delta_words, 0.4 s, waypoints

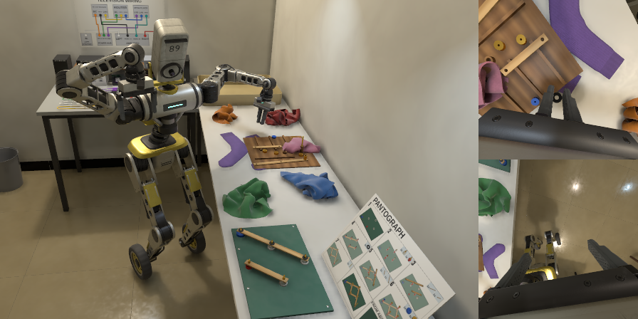R -333 577 1280, 0 100 0, -79 0 -61, 110. L 158 884 1914, -14 98 -14, -74 -1 67, 18. Base. Camera 999, 2 51 86, 100 -5 0

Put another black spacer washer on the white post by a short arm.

R right 0 L left 21 down 10 near 19 tipnear 3 cw 35 tipleft 3 close 4 B500500500
